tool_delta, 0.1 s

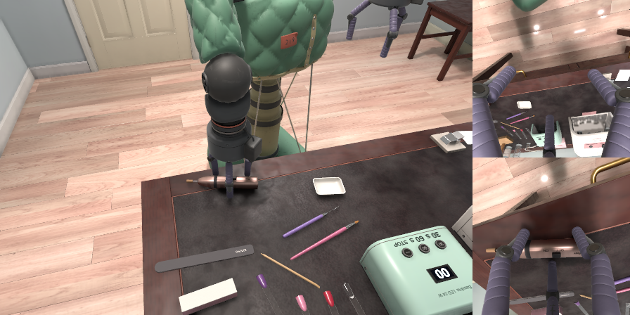R -17 498 431, 0 100 0, 89 0 47, 68. L 309 307 663, 0 100 0, 87 0 49, 102. Camera 514, -1 71 71, 100 1 0

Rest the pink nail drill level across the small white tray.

R500500500500500500460 L500500500500500500500
